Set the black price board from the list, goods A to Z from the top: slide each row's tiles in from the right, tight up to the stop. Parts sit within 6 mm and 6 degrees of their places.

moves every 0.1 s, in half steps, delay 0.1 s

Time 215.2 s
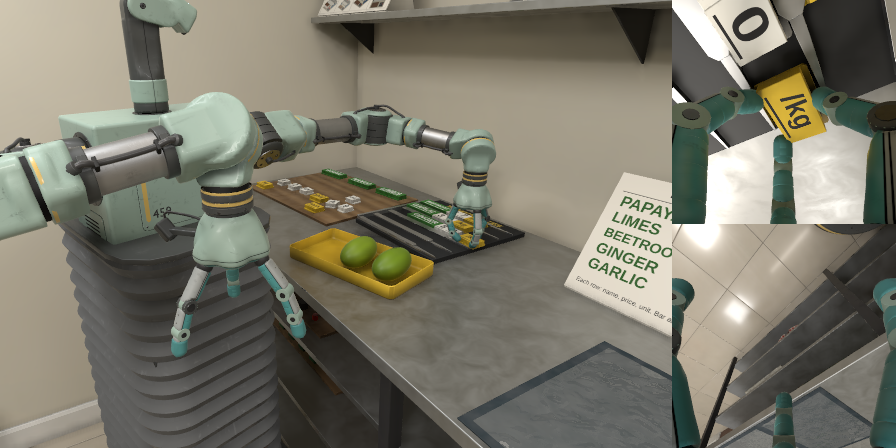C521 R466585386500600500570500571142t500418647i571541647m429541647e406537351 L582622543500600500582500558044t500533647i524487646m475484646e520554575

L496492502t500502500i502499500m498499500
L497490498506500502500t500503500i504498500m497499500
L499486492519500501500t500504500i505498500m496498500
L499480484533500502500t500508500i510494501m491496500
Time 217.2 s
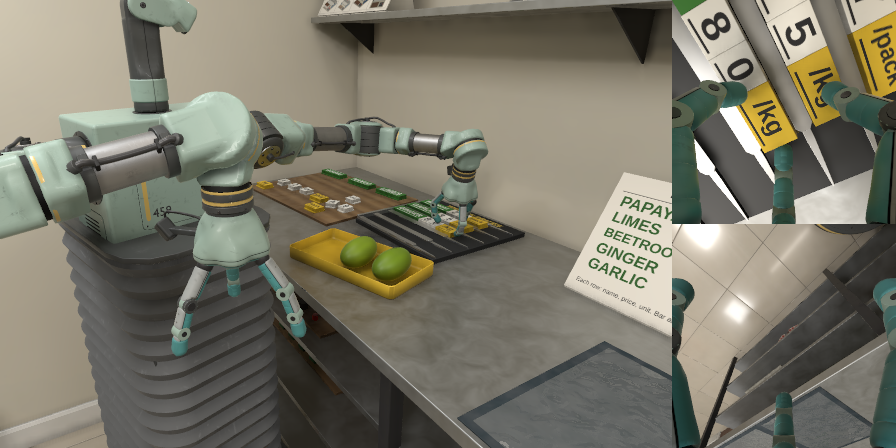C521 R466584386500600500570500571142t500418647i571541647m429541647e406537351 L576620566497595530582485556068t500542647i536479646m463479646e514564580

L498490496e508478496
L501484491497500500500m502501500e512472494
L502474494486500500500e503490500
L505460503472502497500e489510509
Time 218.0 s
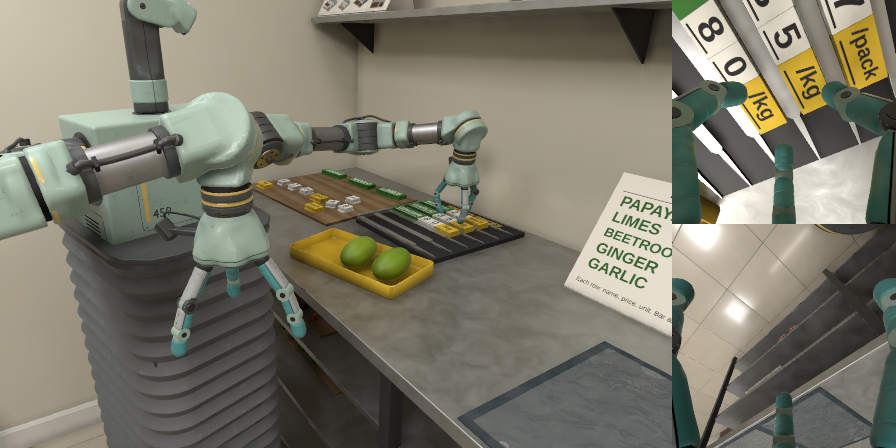C521 R466584386500600500570500571142t500418647i571541647m429541647e406537351 L580610569499600506585498553067t500542647i536480646m464479646e513562581

L523480526
hold
hold
hold
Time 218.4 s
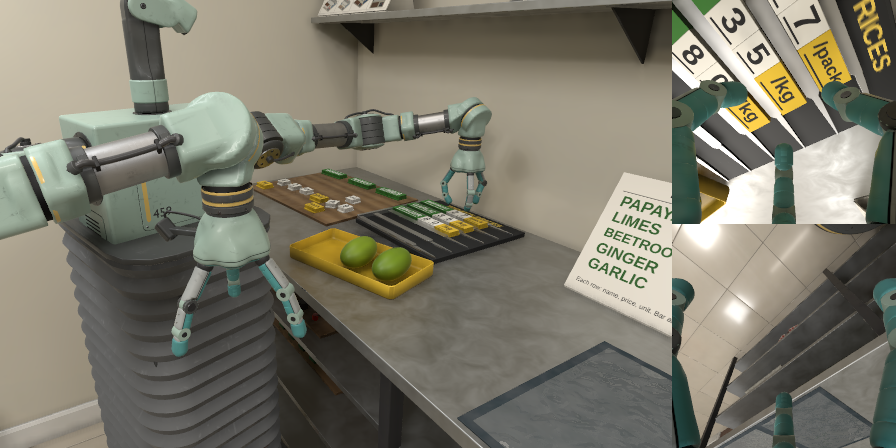C521 R466585386500600500570500571142t500418647i571541647m429541647e406537351 L585607573499600500588501548067t500542647i536480646m464479646e516559579

hold
L496496502 B500500501
B496503510
B489507526
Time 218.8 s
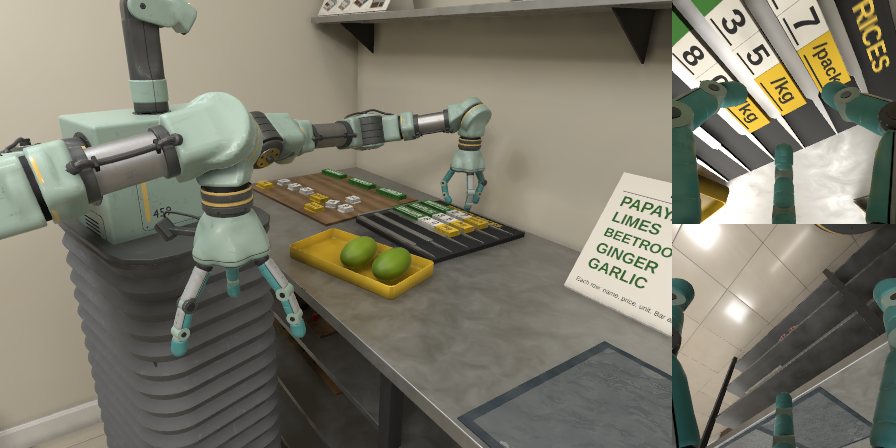C521 R466585386500600500570500572142t500418647i571541647m429541647e407537352 L585607574499600500587500548067t500542647i536479646m464479646e515559581

L495496504498500499500 B480511545
B473514559
B470517567
B469517568
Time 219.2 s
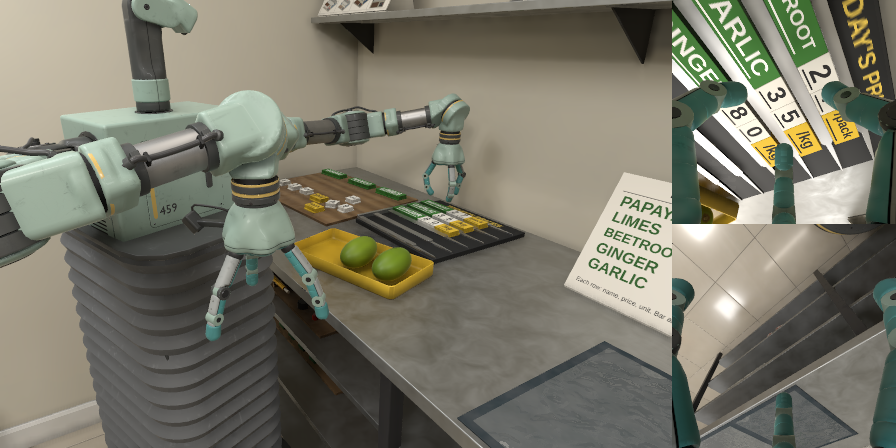C521 R475585403500600500560500580142t500418647i571541647m429541647e422537363 L569607604500600500581500559067t500542647i536480646m464479646e496560606

B472516563
B478512551
B486508533
hold
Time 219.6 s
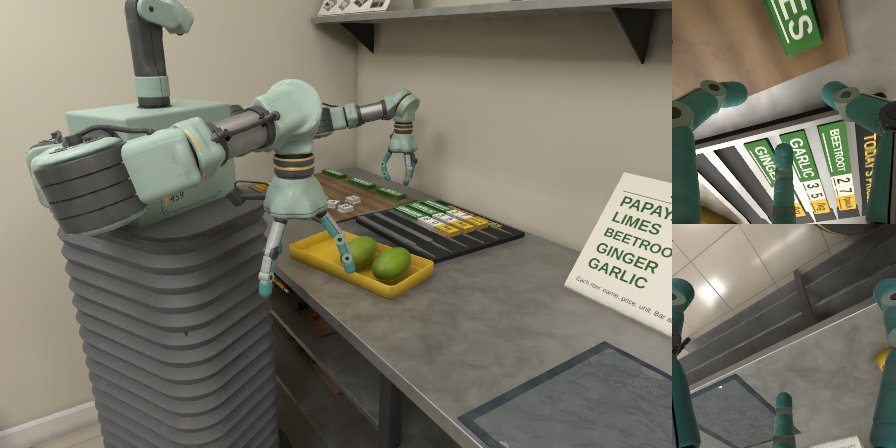C521 R483584427500600500547500588142t500418647i571541647m429541647e436537376 L544607641500600499570500571067t500542647i536480646m464479646e474559627

hold
hold
hold
hold
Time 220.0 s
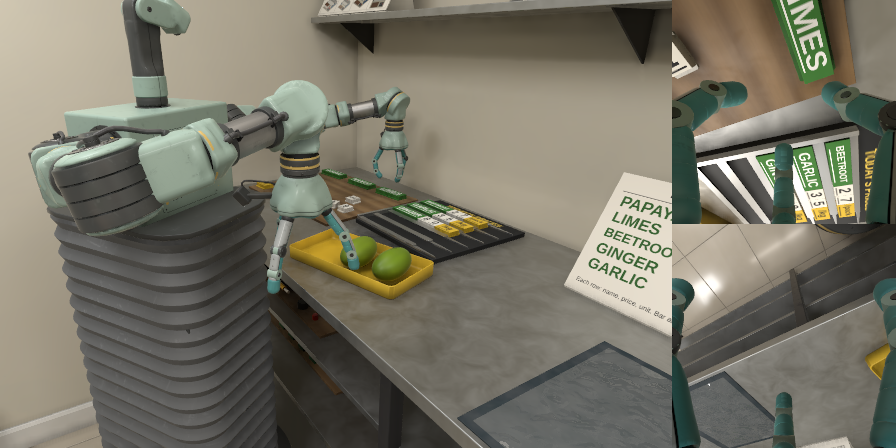C521 R484585427500600500546500589142t500418647i571541647m429541647e436537377 L542607641500600500569500572067t500542647i536479646m464479646e474559627

hold
hold
hold
hold
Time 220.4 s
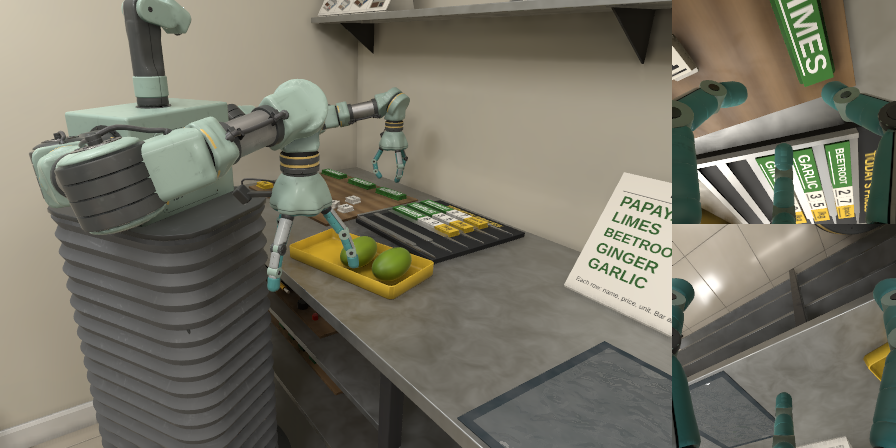C521 R484584428500600500545500589142t500418647i571541647m429541647e436537377 L541607643500600500569500572067t500542647i536479646m464479646e473559628

L501502524500506500500t500499500i499500500
L503514550500514500500t500495499i495503499m505503499
L504524562500522500500t500497500i498501500m502501500
L503528550502526499500t500497500i496502500m504502500
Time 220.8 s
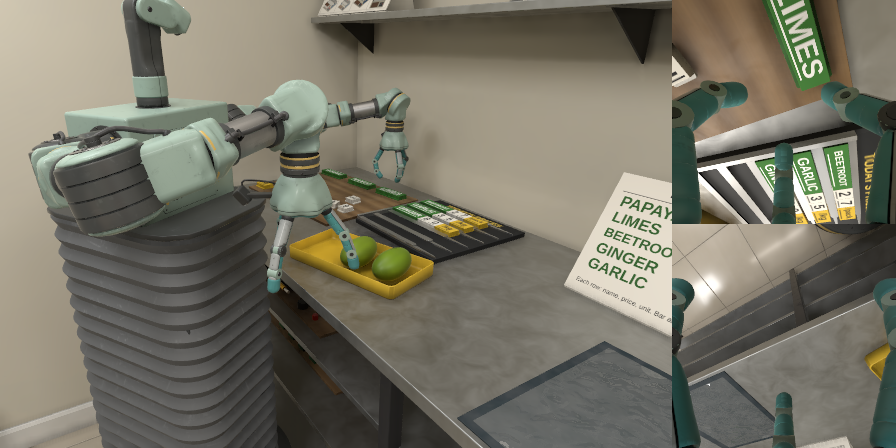C521 R484585428500600500546500589142t500418647i571541647m429541647e436537377 L542609647499600499573501569062t500540646i534481646m466480646e476556626

L499520528t500500501i501500501m500500501
L497508512502510499500
Lt500501500
Lm499500500
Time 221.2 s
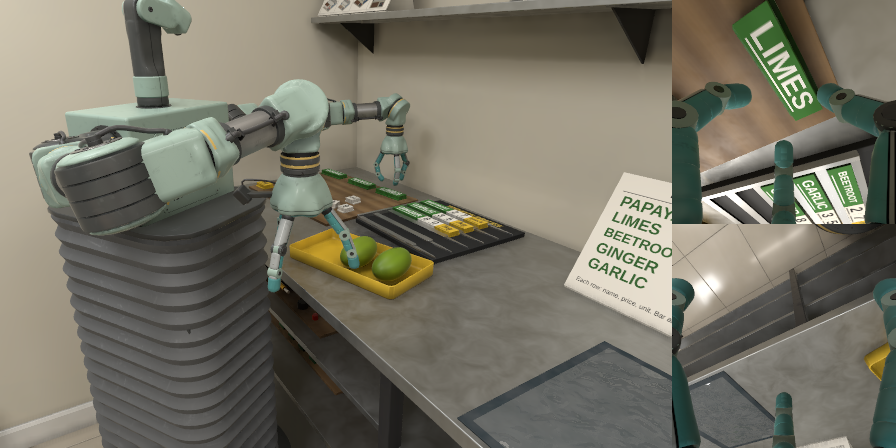C521 R484585428500600500546500589142t500418647i571541647m429541647e436537377 L543613653500600500579500561061t500539647i533481647m467481647e478554625

hold
hold
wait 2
L492494496
hold
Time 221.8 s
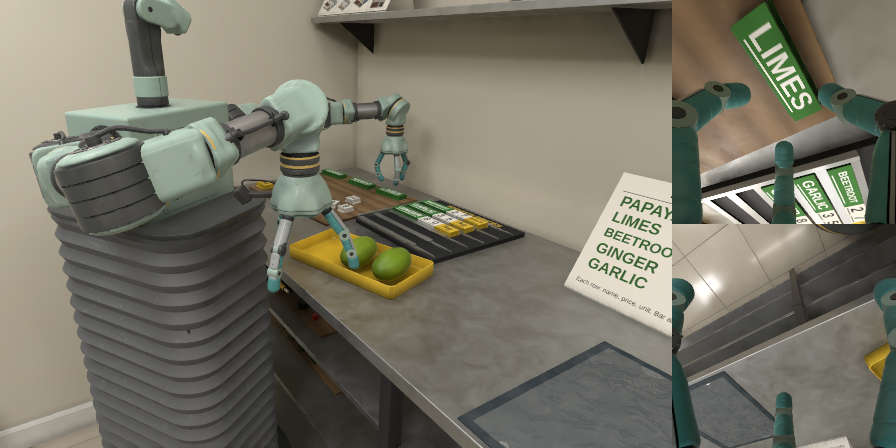C521 R484585428500600500546500589142t500418647i571541647m429541647e436537377 L543613653500600500579500561062t500539647i534481647m466481647e478554625

hold
hold
L494518499
L494540499
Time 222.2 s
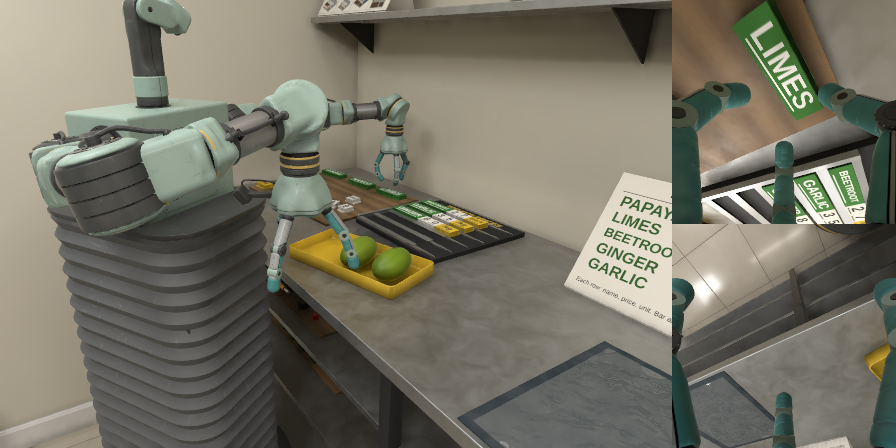C521 R484585428500600500546500589142t500418647i571541647m429541647e436537377 L543613653500600500580500561062t500539647i534481647m466481647e478555626

L493556500
L494552499
L494540499500498497500
L495526496
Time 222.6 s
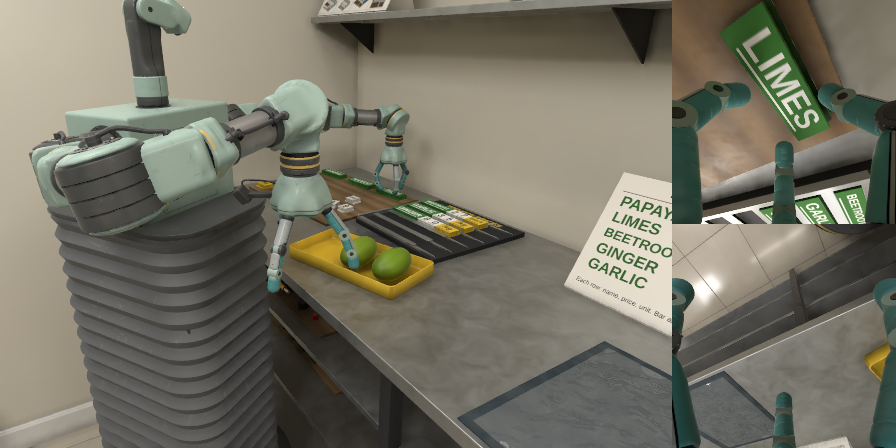C521 R484585428500600500546500589142t500418647i571541647m429541647e436537377 L543622653499600500580500561062t500539647i534481647m466481647e478555625

L493512498
hold
hold
hold
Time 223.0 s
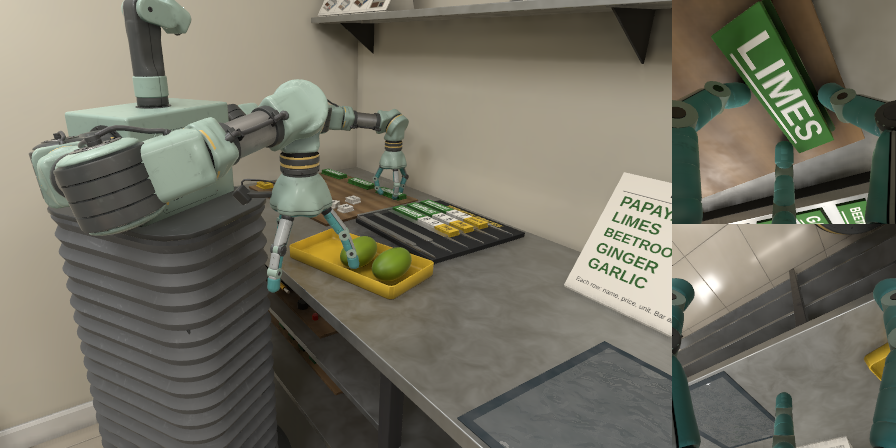C521 R484585428500600500546500589142t500418647i571541647m429541647e436537377 L543625653500600500579500561062t500539647i534481647m466481647e478556625

Lt500495500i496502500m504502500
Lt500488500i490505500m510506500
Lt500496499i495503499m505503499
Lt500499500i499500500m502501500
Lm505504499
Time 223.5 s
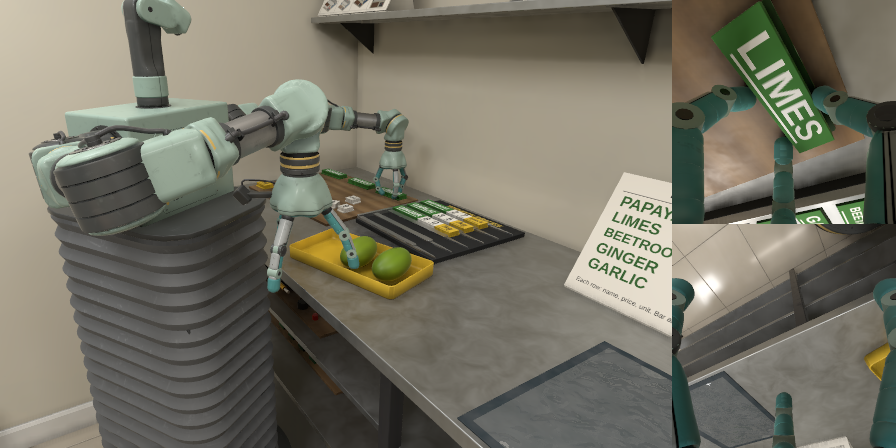C521 R484585428500600500546500589142t500418647i571541647m429541647e436537377 L543625653501600500579500561051t500534647i528483647m471483647e478556625

Lt500499500m504503500
Lt500496499i496503499m503502499
Lt500492497i491506497m505504497
Lt500488496i487508495m509507495
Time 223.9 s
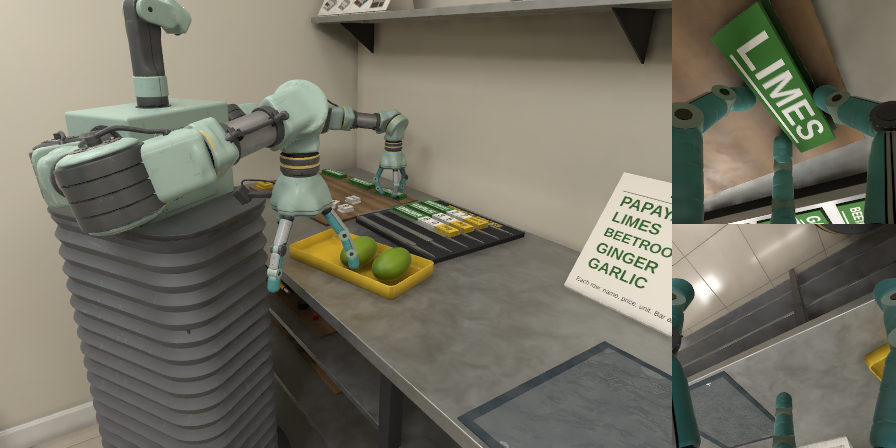C521 R484585428500600500546500589142t500418647i571541647m429541647e436537377 L543625653500600500579500561050t500535647i529483647m474484647e478556625

Li488509496m510508496
L496492498t500490498m509507497
L495480496i494506498
L496462495t500489497i495506498m505506498
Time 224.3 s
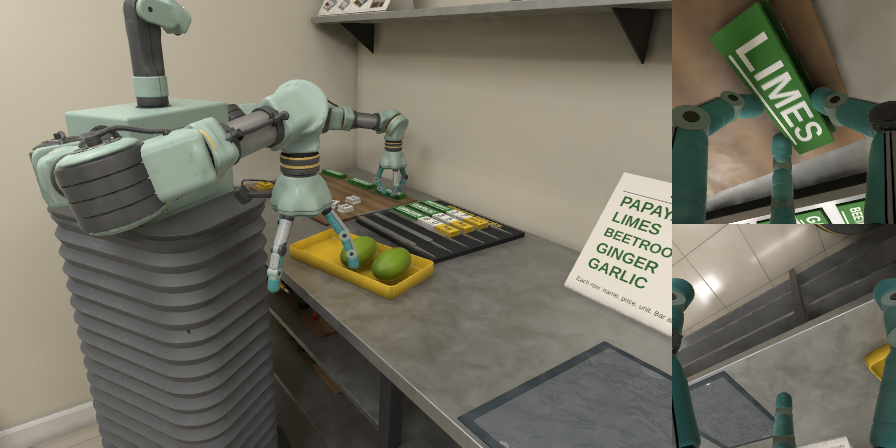C521 R484585428500600500546500589142t500418647i571541647m429541647e436537377 L543625653500600500579500561040t500533646i520485645m479485644e478556625

L507444482500498500500
L519434465500494500500
L541434439501490502500
R497498500 L558442418501488502500i496507498m504508498
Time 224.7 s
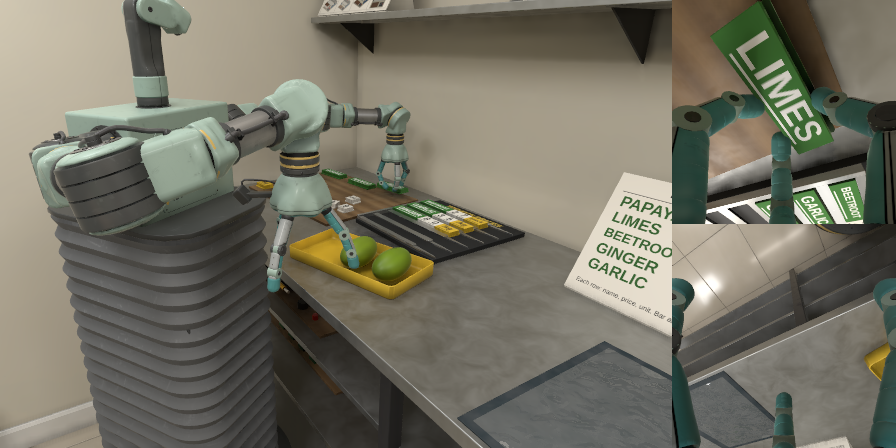C521 R484584428500600500546500589142t500418647i571541647m429541647e436537377 L546616650501600500578500563039t500533646i520485645m480485645e480552624

L573452404501488502500
L573464402498488501500
L563476414497490500500
L548484434499492498500
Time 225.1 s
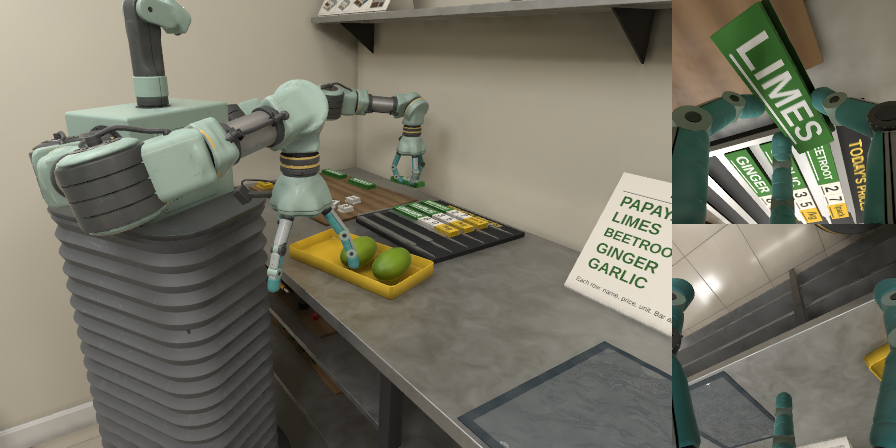C521 R484585428500600500546500589142t500418647i571541647m429541647e436537377 L559609634499600501573500568039t500533646i520486645m479486645e492541614

L525488461i497508498m503508498
Li494506497m506506497
hold
hold
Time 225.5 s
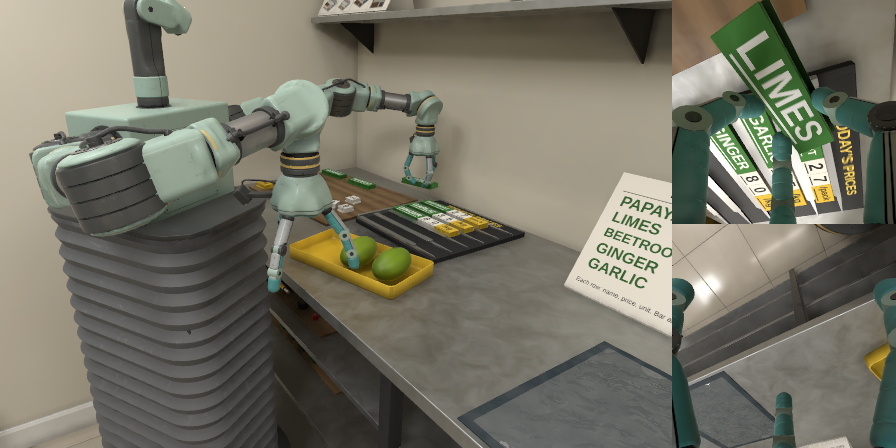C521 R484585428500600500546500589142t500418647i571541647m429541647e436537377 L564608627499600500571500570039t500533646i520486645m479486645e495540611

hold
B500500499
B501498491
B504494476
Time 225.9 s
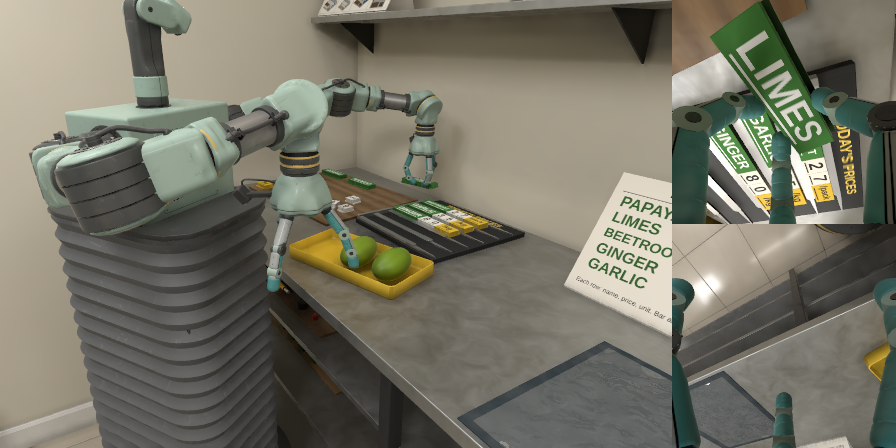C521 R484584428500600500546500589142t500418647i571541647m429541647e436537377 L564608627500600500571500570039t500533646i520485645m480485645e496540610

B507490457
B509487442
B510484431
B511483427
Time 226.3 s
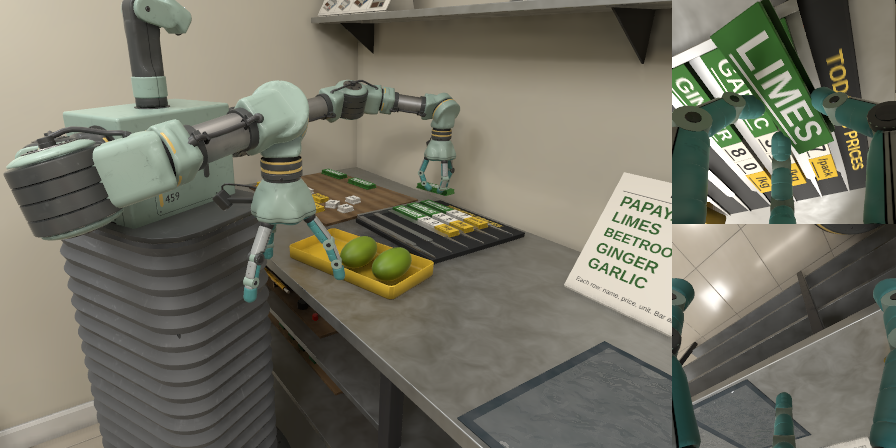C521 R474585413500600500556500583142t500418647i571541647m429541647e417537367 L579608601500600500579500561039t500533646i520485645m480485645e511540590

B511483429
B510486436
B508488449
B505492465
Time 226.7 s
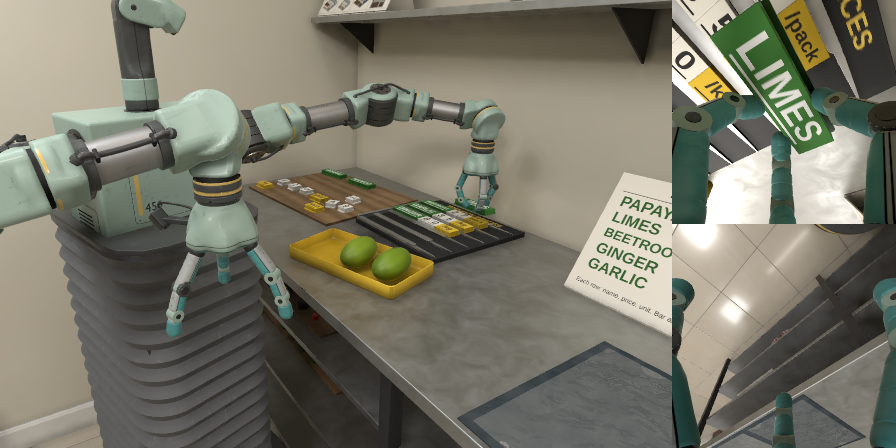C521 R457585393500600500571500571142t500418647i571541647m429541647e394537359 L594607558500600501589500545039t500533646i520485645m480485645e525540561

B502496484
hold
hold
hold
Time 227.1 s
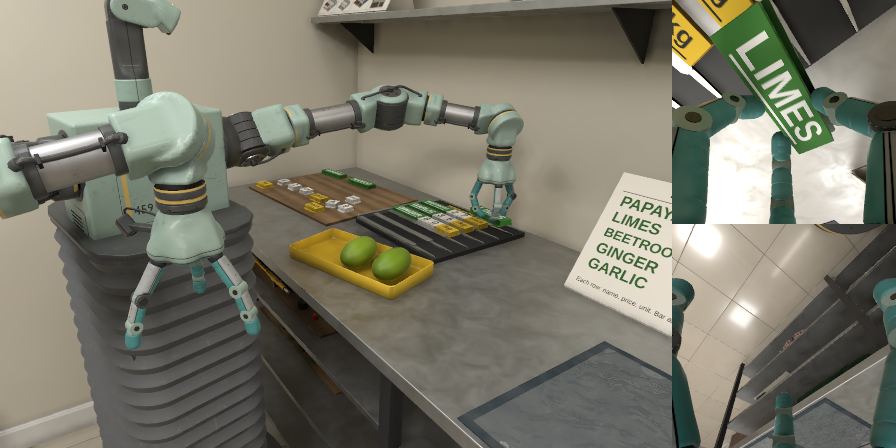C521 R452584389500600500574500567142t500418647i571541647m429541647e390537358 L597608548500600500591500541039t500533646i520485645m480485645e527540556

Li495507497m505507497
hold
hold
hold
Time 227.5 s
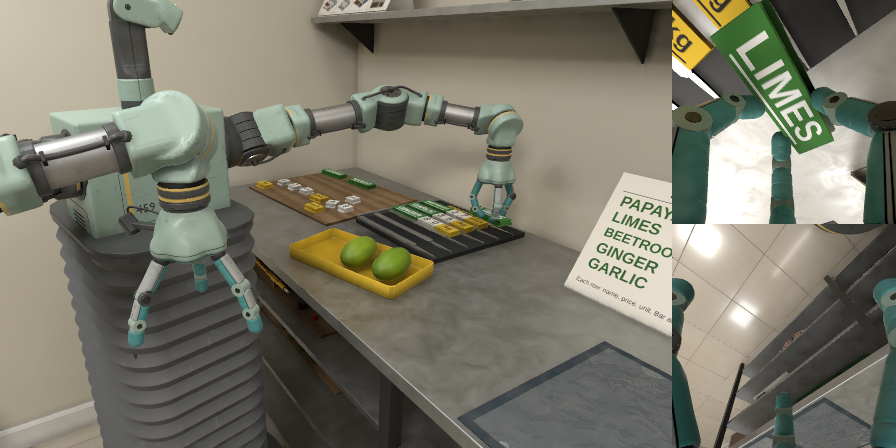C521 R452585389500600500574500567142t500418647i571541647m429541647e390537358 L597608548500600500591500541039t500533646i520486645m480486644e527540556

hold
hold
hold
hold
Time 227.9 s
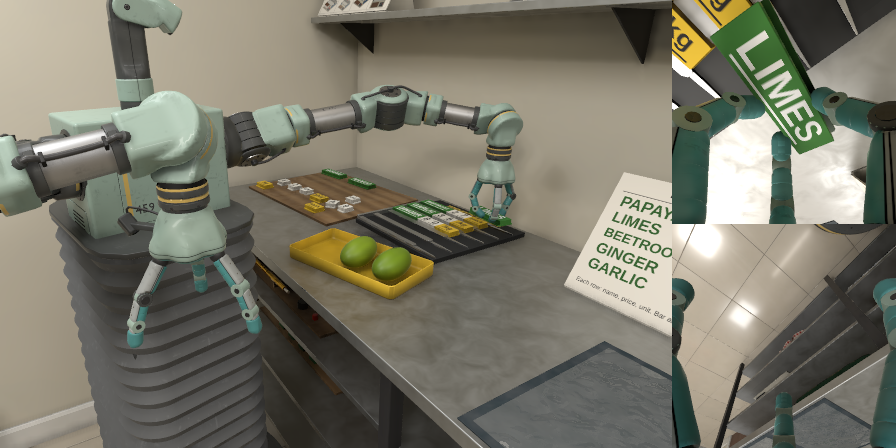C521 R452584389500600500574500568142t500418647i571541647m429541647e390537358 L597608548500600500591500541039t500533646i520486645m480486644e527540556

L484498473500498500500
L472500447
L456504413500494500500i496507498m504508498
L449506394501492498500
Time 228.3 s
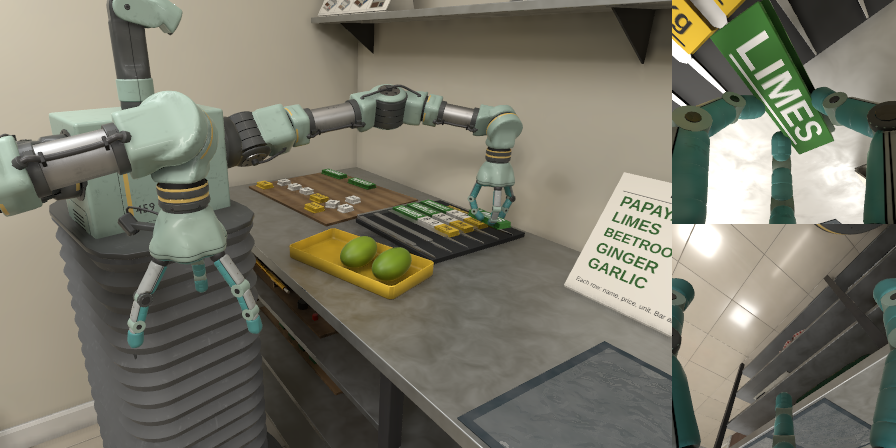C521 R452585389500600500574500568142t500418647i571541647m429541647e390537358 L594608542500600500591500542039t500533646i520486645m480486644e526539558

L443508381498490499500
L444510384498488499500i495506497m506506497
L453512402497486501500e508498479
L465512428500486500500
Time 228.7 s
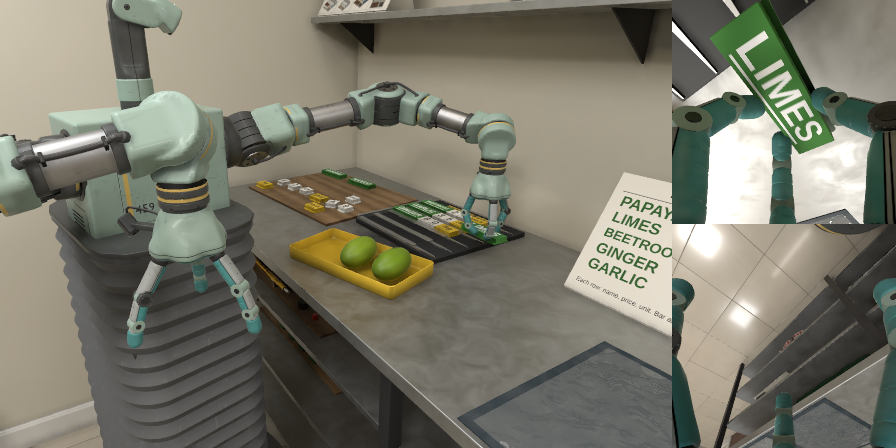C521 R452585389500600500574500568142t500418647i571541647m429541647e390537358 L585611520500600500587499549039t500533646i519486645m480485645e526537558

L478508460500490500500
hold
hold
L496494502497500501500
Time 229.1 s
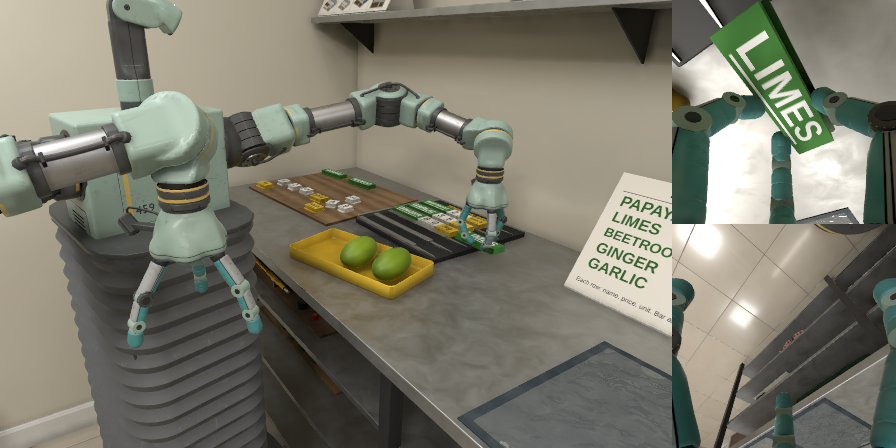C521 R452585389500600500574500568142t500418647i571541647m429541647e390537358 L582613515500600501585499553038t500533646i519486645m480485644e527538556

hold
hold
L495514504495500497500
L493532507492498495500
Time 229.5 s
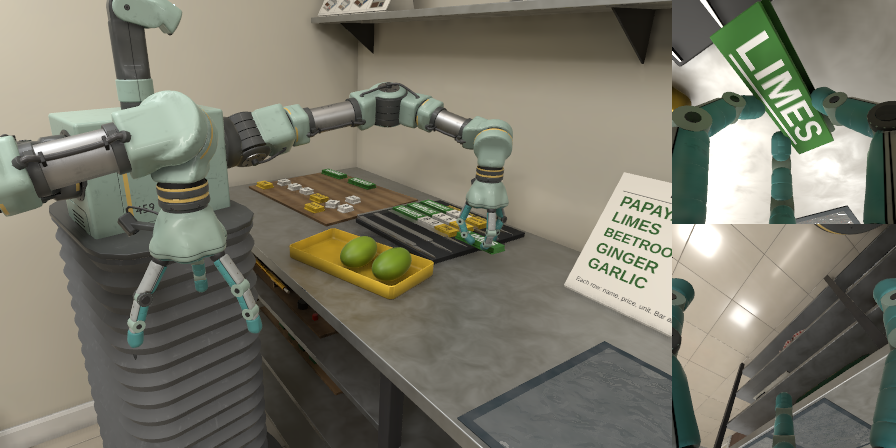C521 R452584389500600500574500568142t500418647i571541647m429541647e390537358 L582613515500600499585500552038t500533646i519486645m480485644e526538557

L490542512490498494500e492522523
L491536514e496516514
L490526512e497510508
L490518512499500497500e498510506
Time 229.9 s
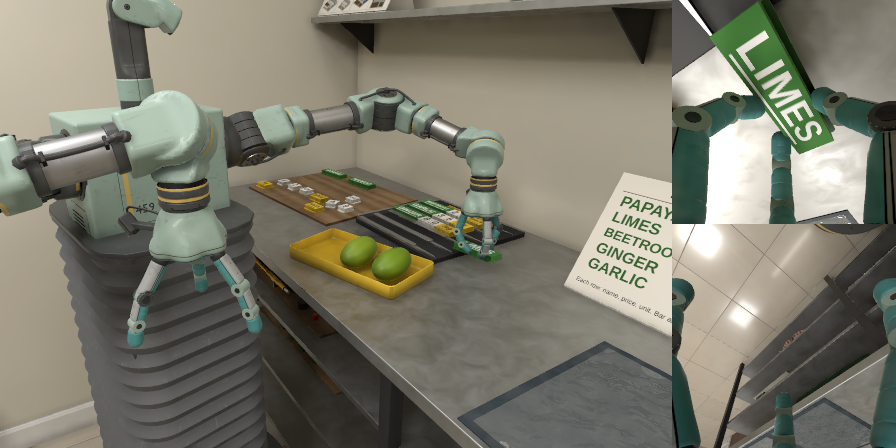C521 R452584389500600500574500568142t500418647i571541647m429541647e390537358 L582620517503600495585500553038t500533646i519486645m480485644e525541561

L483508523
L476502534
L466498550
L463496555
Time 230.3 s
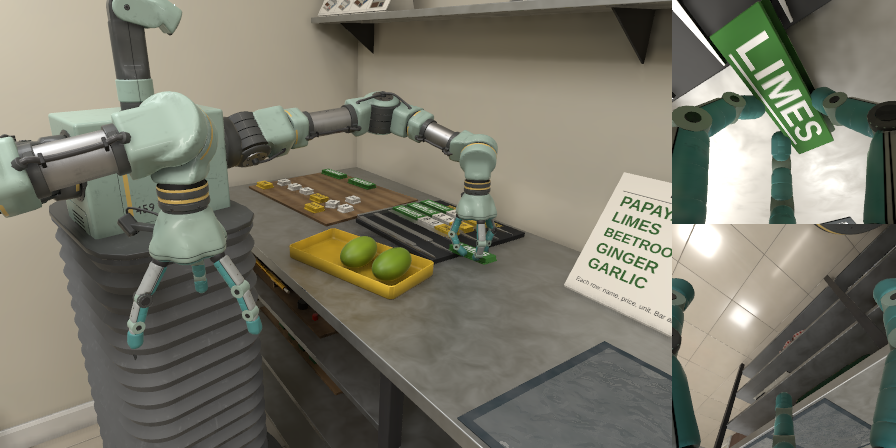C521 R452585389500600500574500568142t500418647i571541647m429541647e390537358 L579622521504600495585500553038t500533646i519486644m480485644e523544565

L463496555
L467496548
L472498541
L475498536502500501500
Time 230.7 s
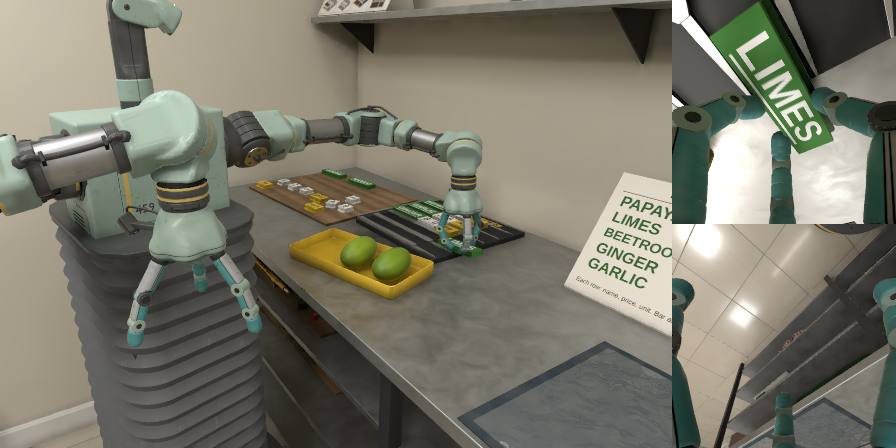C521 R452584389500600500574500568142t500418647i571541647m429541647e390537358 L573622531504600494585500553038t500533646i519486644m480485644e515558577

L478498531507500504500m504507498
L479498525512500507500
L486498515512500507500
hold
